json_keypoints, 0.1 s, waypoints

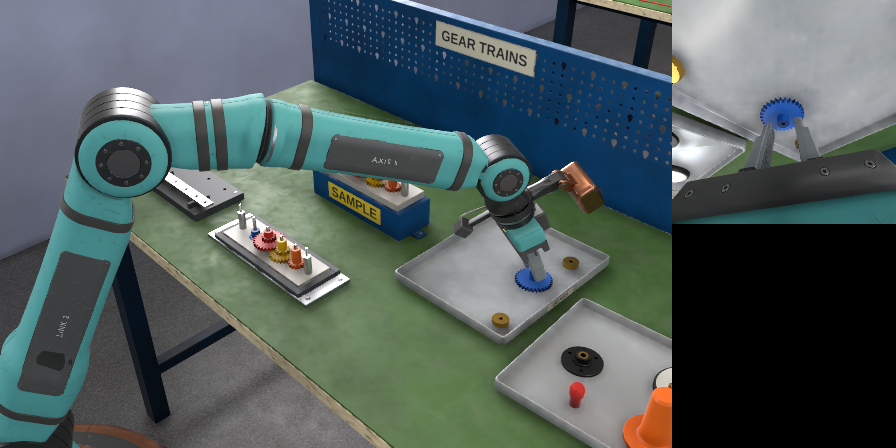R 592 -707 36, 23 -30 -93, 80 60 0, 29. Camera -459 -861 834, 74 37 -56, 42 -91 -5
{"arm": {"points": [565.3, -671.6, 147.4, 572.9, -722.1, 36.1, 611.9, -692.8, 36.1]}}

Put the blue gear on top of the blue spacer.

{"arm": {"points": [565.4, -671.0, 137.5, 573.0, -721.6, 26.3, 612.0, -692.4, 26.3]}}
